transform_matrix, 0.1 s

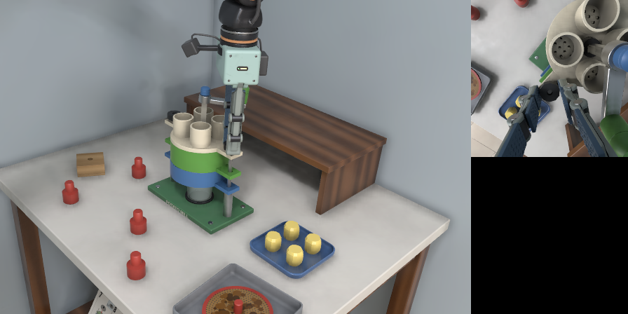R 582 -68 184, -1 0 -100, 54 84 0, 30. Base. Camera -9 -680 607, 62 63 -48, 73 -68 6
matrix: -0.839 0.544 -0.009 0.582 0.544 0.839 0.004 -0.068 0.010 -0.001 -1.000 0.184; gripper: 0.030
base: 0.000 0.000 0.000

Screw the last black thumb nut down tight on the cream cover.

matrix: -0.833 0.553 -0.009 0.582 0.553 0.833 0.004 -0.068 0.010 -0.001 -1.000 0.184; gripper: 0.040
